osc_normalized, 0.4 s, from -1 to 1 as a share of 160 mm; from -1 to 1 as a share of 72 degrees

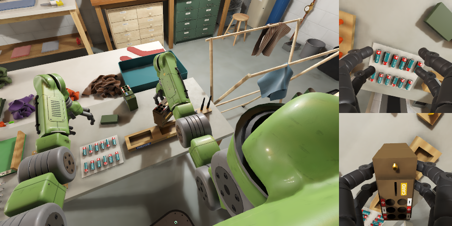R 568 -326 988, -4 2 -100, -92 -39 3, 47, tips 18 -31 146, 18 32 146, -18 32 146, -18 -31 146. L 682 83 990, 0 0 -100, 11 -99 0, 71, tips 18 44 147, 18 -43 146, -18 -43 146, -18 44 146. Base. Camera 99 -43 1620, 52 -34 -79, -54 -84 0

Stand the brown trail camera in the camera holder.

[-0.396, 0.000, -0.013, -0.005, 0.031, -0.414, 0.48, 0.000, 0.000, 0.000, 0.000, 0.000, 0.000, 0.000, 0.000, 0.000, 0.000, 0.000, 0.000, -0.001, 0.000, 0.000, 0.000, 0.000, 0.000, -0.13, 0.000, 0.000, 0.000, 0.000, 0.000, 0.000, 0.000, 0.000, 0.000, 0.000, 0.000, 0.000, 0.000, 0.000, 0.000]
